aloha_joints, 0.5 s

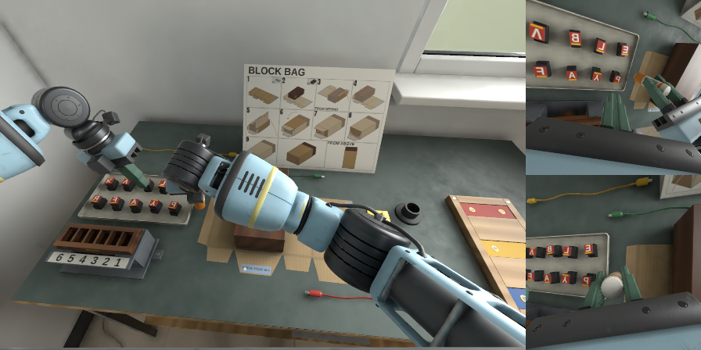R joints 80 -13 -67 68 28 -82 62, 546 164 81, 43 19 -88, 15 -98 -13, 27. L joints 95 53 -73 88 97 -83 26, 533 285 132, -5 -34 -94, -10 -93 34, 0. Torso joints 435. Base. Head 0 49. Camera 177 0 563, 66 0 -75, 0 -100 0
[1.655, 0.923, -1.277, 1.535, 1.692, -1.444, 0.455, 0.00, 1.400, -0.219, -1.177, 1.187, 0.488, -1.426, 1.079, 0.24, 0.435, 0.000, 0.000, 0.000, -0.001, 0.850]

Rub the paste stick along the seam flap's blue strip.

[1.655, 0.923, -1.277, 1.536, 1.692, -1.444, 0.455, 0.00, 1.383, -0.214, -1.184, 1.180, 0.473, -1.409, 1.086, 0.00, 0.435, 0.000, 0.000, 0.000, -0.001, 0.850]
